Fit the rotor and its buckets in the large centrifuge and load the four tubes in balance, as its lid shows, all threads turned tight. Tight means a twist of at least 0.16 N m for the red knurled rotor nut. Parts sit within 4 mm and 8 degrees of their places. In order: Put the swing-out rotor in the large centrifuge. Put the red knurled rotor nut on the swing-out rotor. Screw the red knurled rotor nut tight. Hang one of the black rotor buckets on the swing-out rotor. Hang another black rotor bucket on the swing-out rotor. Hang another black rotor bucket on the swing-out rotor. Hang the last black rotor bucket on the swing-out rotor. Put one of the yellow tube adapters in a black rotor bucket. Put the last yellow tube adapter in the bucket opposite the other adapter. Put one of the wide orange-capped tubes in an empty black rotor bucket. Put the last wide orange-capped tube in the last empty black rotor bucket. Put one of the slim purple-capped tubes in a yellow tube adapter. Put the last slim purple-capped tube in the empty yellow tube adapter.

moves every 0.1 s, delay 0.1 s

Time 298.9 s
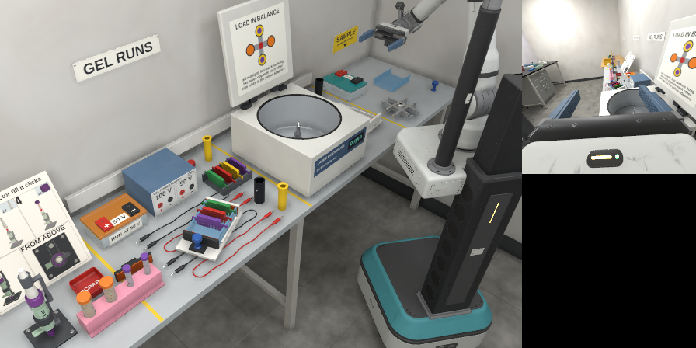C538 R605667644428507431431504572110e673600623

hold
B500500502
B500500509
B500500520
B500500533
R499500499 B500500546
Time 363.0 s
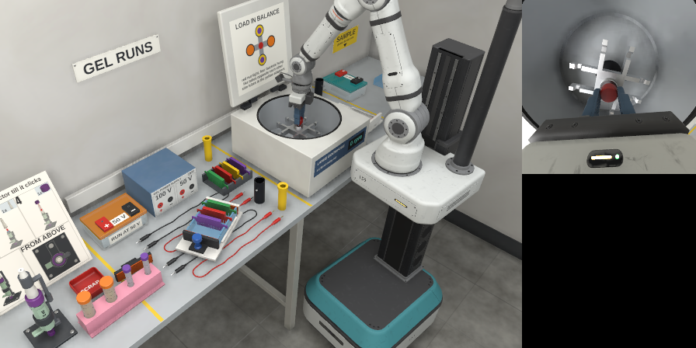C538 R540734624500600500545500589030e586603589

hold
R500500501500496500500
R500500501501477500500
R499500501501458501500
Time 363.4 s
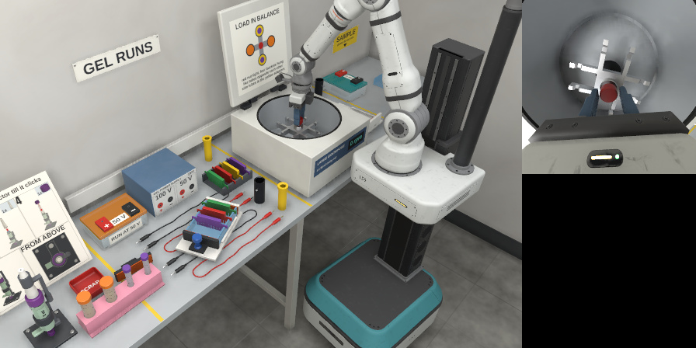C538 R540734625500600500540500592038e586603589

R499500500500449501500
R500500500500448500500
R500500500500447500500
R500500500500447500500
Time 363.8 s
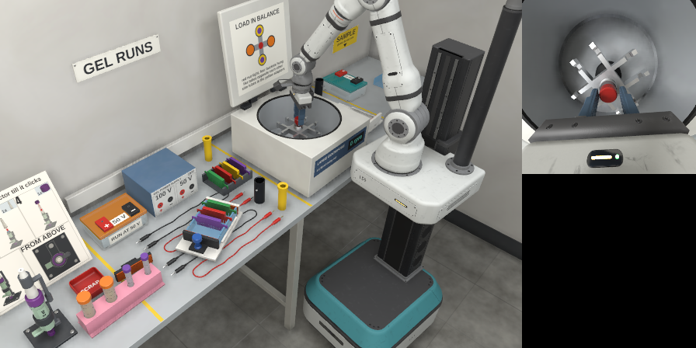C538 R540735625499600501467499594038e586603589

R500500500500447500500
R500500500500447500500
R500499500500447500500
R501499500500447500500
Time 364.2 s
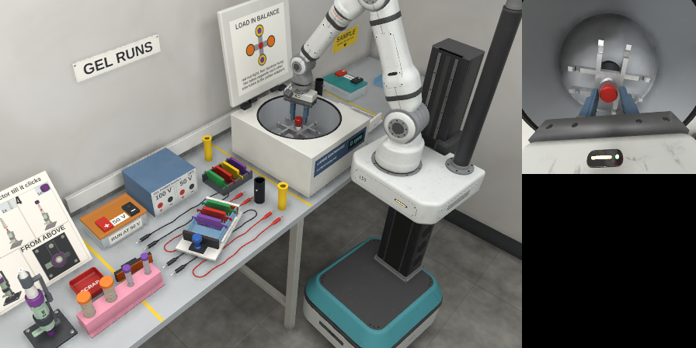C538 R540734625499600500406499534038e586603589

R500500500500447500500
R500500500499447500500
R500500500499447500500
R500500500500447500500
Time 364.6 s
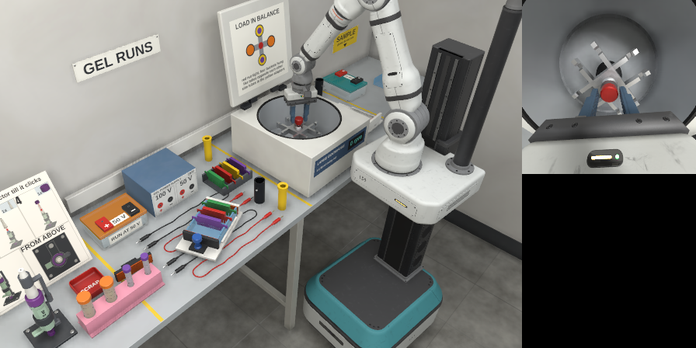C538 R540734625499600499406499467038e586603589

R500500499500448500500
R500500499500448500500
R500500500500447500500
R500500500500447500500
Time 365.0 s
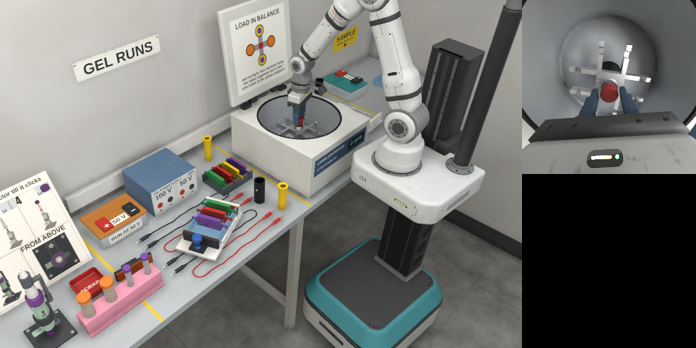C538 R540734625500600499456499410038e586604589

R500500500500447500500
R501500500500447500500
R501500500500447500500
R500500500500447500500
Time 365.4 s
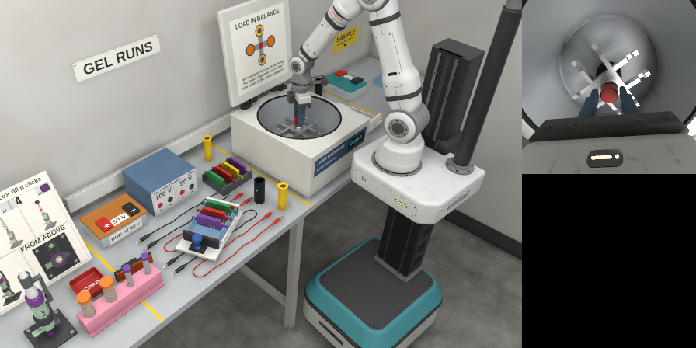C538 R541734625501600500533499406038e586604589

R500500501499447500500
R500500501499447500500
R500500500500448501500
R500500499500448501500
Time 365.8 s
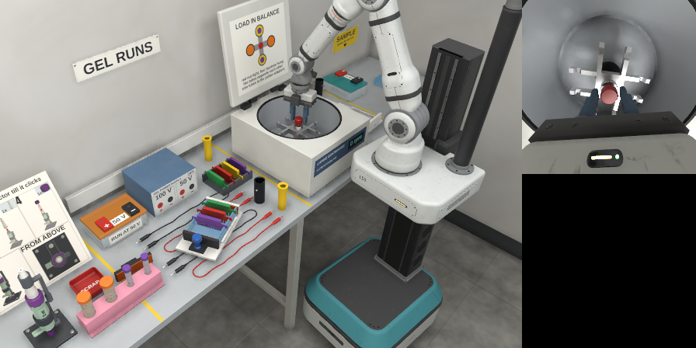C538 R540735625501600500594499466038e586604589

R500499500500447500500
R500499501500447500500
R500500500500447500500
R500500500500451500500
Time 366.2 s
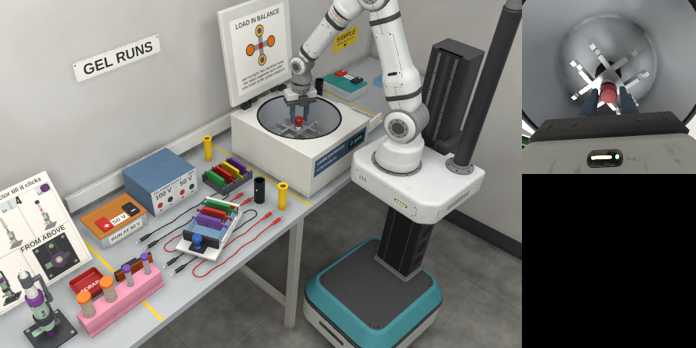C538 R540734625501600501594499533038e586603589

R499500500500469500500
hold
R500500500500498501500
R500500500500500501462
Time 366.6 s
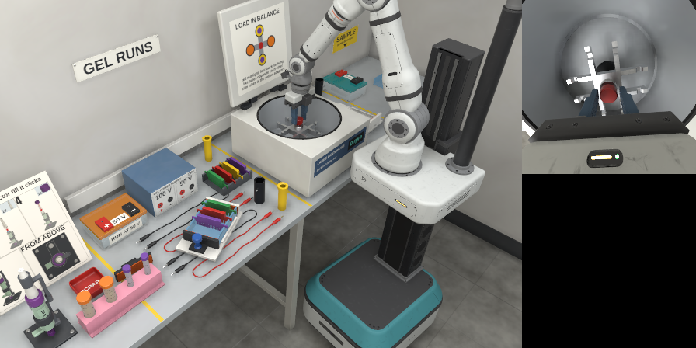C538 R540734625500600501576499565038e586603589

hold
hold
hold
R501500501500504499500
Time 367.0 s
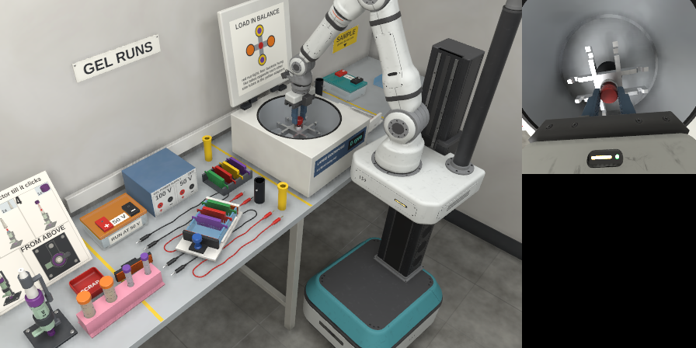C538 R540735625500600501576500565031e586603588

R501500501500522499500
R501500501500541500500
R501500501500551500500
R501500501500553499500
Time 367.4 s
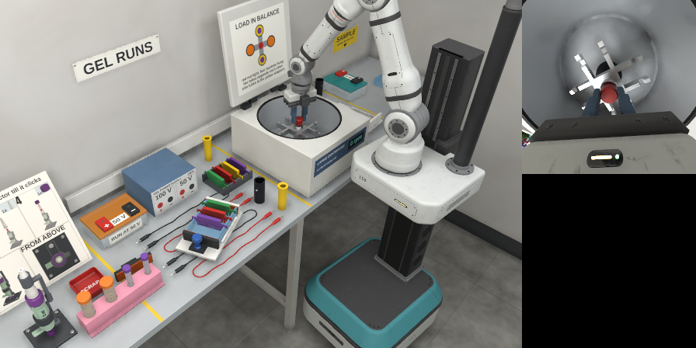C538 R540735625500600501595500531030e586603589

R501500500500554499500
R501500500500554500500
R501500500500553499500
R500500500500553499500
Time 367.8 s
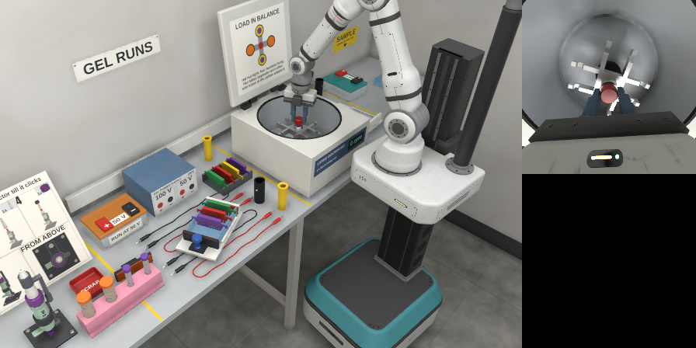C538 R540735625500600500589500454030e586604589

R500500500500553500500
R500500500500553499500
R500500501500553499500
R500500501500553500500
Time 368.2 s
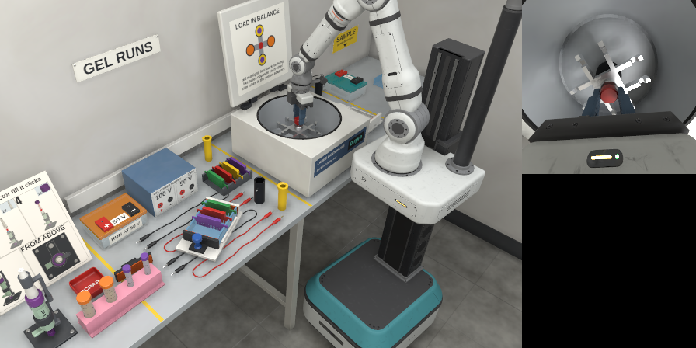C538 R540735625501600499530499405030e586604589

R500500501500553500500
R500500501500553499500
R500500501500553500500
R500500501500553500500
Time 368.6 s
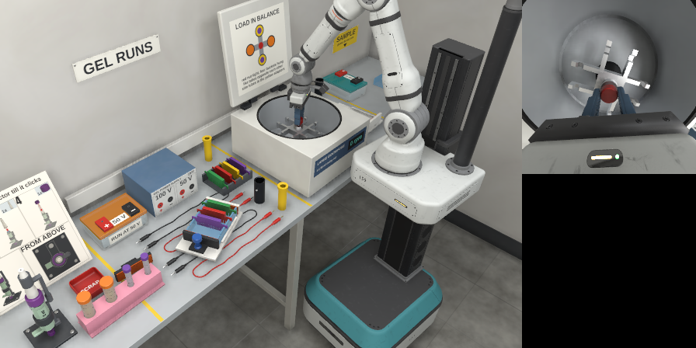C538 R540735624500600499445499417030e586604589

R500500501500553500500
R500500501500553500500
R500500502500553500500
R500500502500553500500
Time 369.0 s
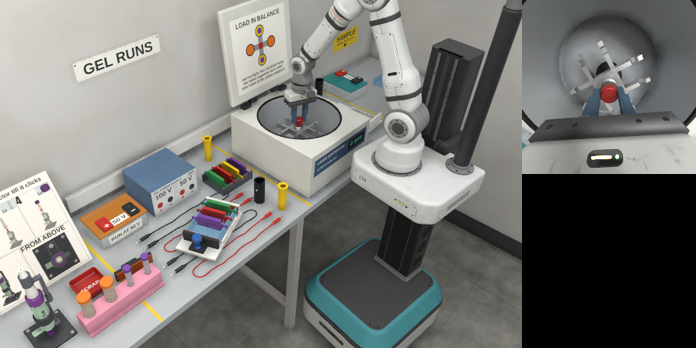C538 R540735624499600499402499480030e586603589

R500500502500553499500
R500500502500553499500
R500500502500553500500
R501500502501553499500
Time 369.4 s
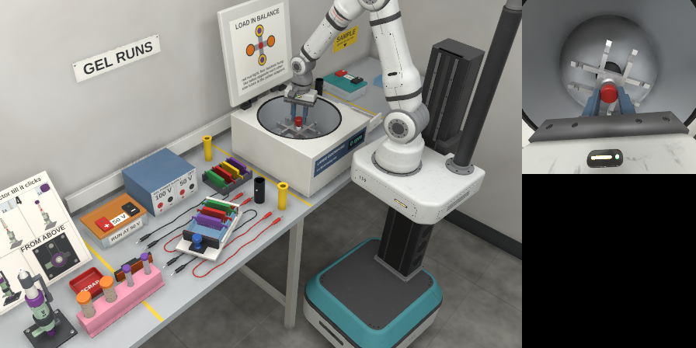C538 R540735624498600499417499555030e586603589

R501500502500553499500
R501500502500553499500
R501500502500553499500
R501500502500553499500
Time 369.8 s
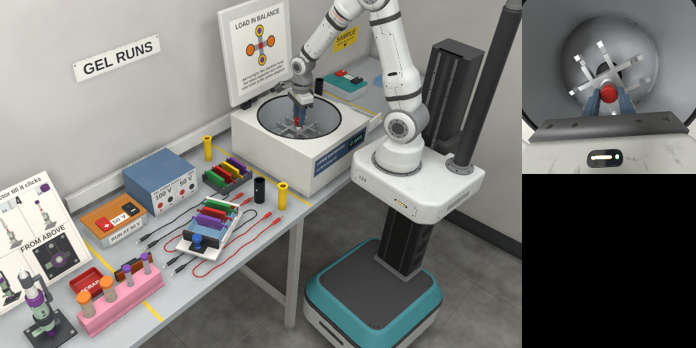C538 R540735625499600500471499596030e586603589

R501500501500553499500
R501500501500549499500
R501500501500531499500
hold
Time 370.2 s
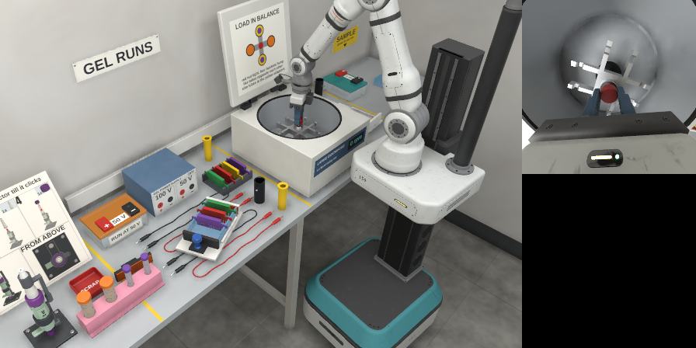C538 R540735625499600501542500591030e586603589

hold
hold
R500500500500500500500
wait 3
R500500500500500500510
R500500500500500500507
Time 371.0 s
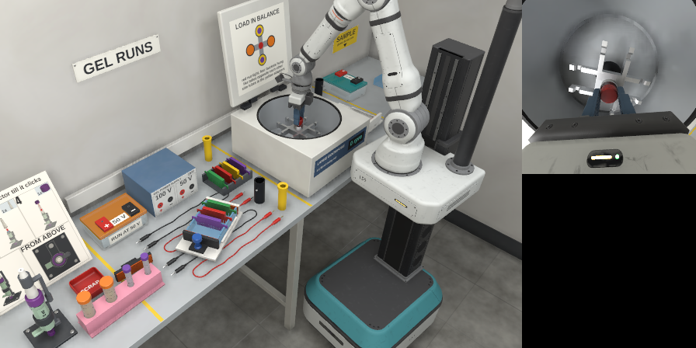C538 R540735625499600501546500589030e586603589

hold
hold
R500500500500491500500
R501500501500471499500
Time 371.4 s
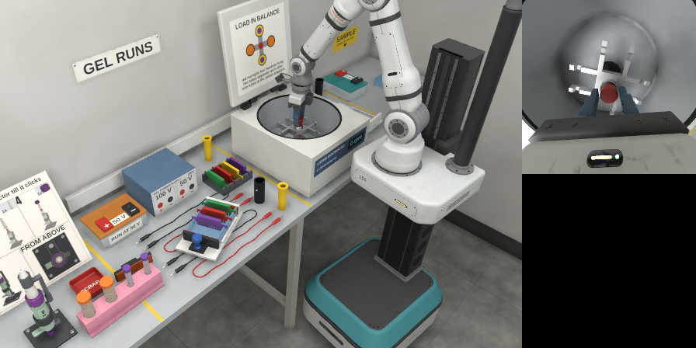C538 R540735625499600501545500589037e586603589

R501500501500455499500
R500500501500448500500
R500499500500447500500
R500499500500447500500
